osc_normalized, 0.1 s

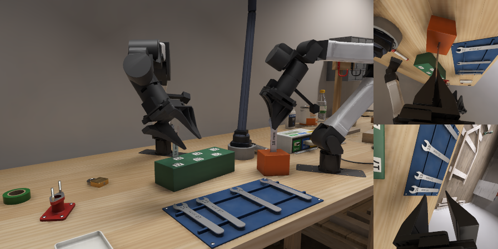R 445 -29 156, 10 60 -79, -5 80 60, 44. L 143 135 147, 25 -49 -84, 89 46 0, 1. Camera 1063 220 310, -91 -38 -17, -38 92 -1

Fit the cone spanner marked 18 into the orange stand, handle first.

[0.000, 0.000, 0.000, 0.000, 0.000, 0.000, -0.17, -0.001, 0.003, -0.041, -0.005, -0.001, 0.000, 1.00]
